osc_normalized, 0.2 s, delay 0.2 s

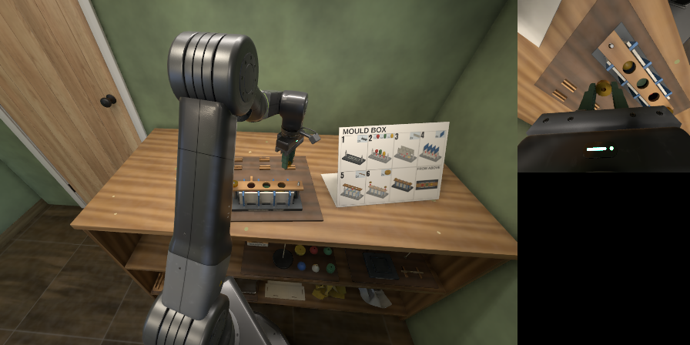R 331 -474 1001, 1 0 -100, -30 95 0, 28. Base. Head -34 42. Camera -100 -50 1489, 61 -42 -67, -57 -82 0

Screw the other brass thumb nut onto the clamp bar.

[-0.081, 0.011, -0.054, 0.008, 0.003, 0.108, 0.98, 0.000, 0.000, 0.000, 0.000, 0.000]
